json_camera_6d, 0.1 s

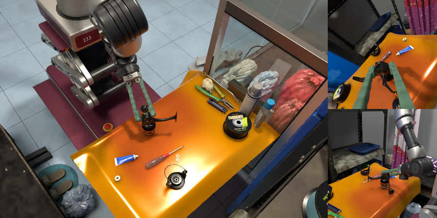R -68 22 959, 32 95 -1, -92 31 23, 41. Camera 909, 4 -58 -82
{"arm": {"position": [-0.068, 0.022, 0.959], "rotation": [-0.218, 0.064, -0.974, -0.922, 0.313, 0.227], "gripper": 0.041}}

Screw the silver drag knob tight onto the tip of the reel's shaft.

{"arm": {"position": [-0.065, 0.021, 0.961], "rotation": [-0.324, 0.023, -0.946, -0.926, 0.196, 0.322], "gripper": 0.032}}
